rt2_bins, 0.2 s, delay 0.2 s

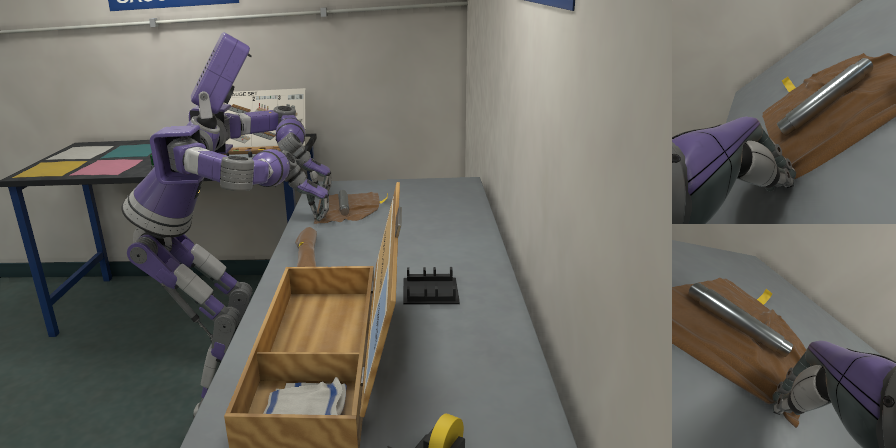R 490 -111 876, 0 0 -100, 100 7 0, 0, tips 14 38 126, 21 48 125, 4 47 126, -12 47 122. L 472 127 876, 1 0 -100, -100 -6 -1, 0, tips 15 -41 126, 22 -46 124, 5 -48 126, -12 -47 122. Base. Camera 794 -2087 1628, -12 92 -37, 99 10 -6

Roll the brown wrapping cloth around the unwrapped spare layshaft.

0 128 127 130 128 128 128 255 128 128 128 128 128 128 128 128 128 128 128 128 128 128 130 128 128 128 255 128 128 128 128 128 128 128 128 128 128 128 128 128 128 128
